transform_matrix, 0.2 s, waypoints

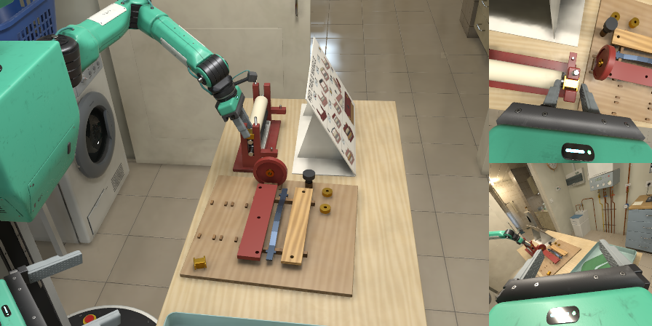R 430 -426 446, 69 71 -16, 70 -70 -11, 110. L 503 423 149, 40 -1 -91, -2 -100 0, 38. Base. Camera 737 -846 984, -15 79 -60, 99 14 -7
right matrix: 0.195 0.701 0.686 0.430 0.037 -0.704 0.709 -0.426 0.980 -0.113 -0.163 0.446; gripper: 0.110
left matrix: 0.915 -0.020 0.404 0.503 -0.017 -1.000 -0.009 0.423 0.404 0.002 -0.915 0.149; gripper: 0.038
base: 0.000 0.000 0.000

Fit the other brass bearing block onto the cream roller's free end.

right matrix: 0.194 0.701 0.687 0.429 0.037 -0.705 0.709 -0.427 0.980 -0.112 -0.162 0.446
left matrix: 0.914 -0.020 0.405 0.504 -0.017 -1.000 -0.010 0.423 0.405 0.002 -0.914 0.163
